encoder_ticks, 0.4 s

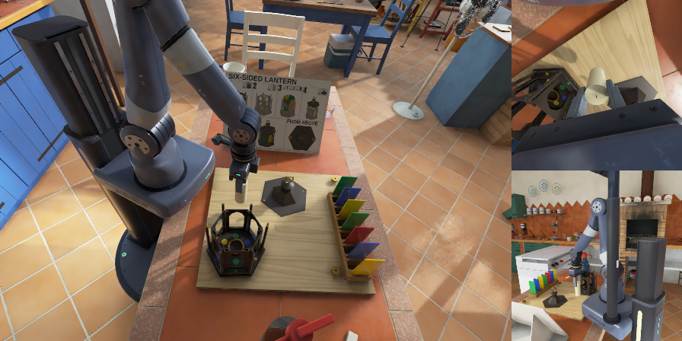R joints -15 16 124 0 40 1, 317 69 147, 0 0 -100, -24 97 0, 37. Torso joints 483. Base. Camera 521 -353 748, -24 61 -75, 89 45 8
1880,2231,3457,2051,2503,2054,37,483,0,0,2048

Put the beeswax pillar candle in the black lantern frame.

1885,2184,3441,2058,2568,2045,0,483,0,0,2048
